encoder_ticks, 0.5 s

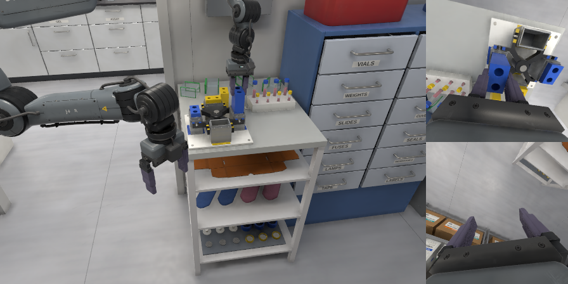R joints 20 -7 -41 81 36 -104 6, 463 14 176, 0 0 -100, 0 100 0, 94. L joints 35 88 -70 105 -56 -10 -116, 295 516 169, -1 -1 -100, -64 -77 1, 36. Torso joints 654. Base. Camera 915 -310 679, -54 60 -59, 74 67 -1
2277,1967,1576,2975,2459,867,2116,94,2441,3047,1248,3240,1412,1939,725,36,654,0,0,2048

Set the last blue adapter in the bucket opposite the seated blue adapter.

2277,1967,1576,2975,2459,867,2116,94,2413,3000,1230,3181,1459,1925,697,0,654,0,0,2048
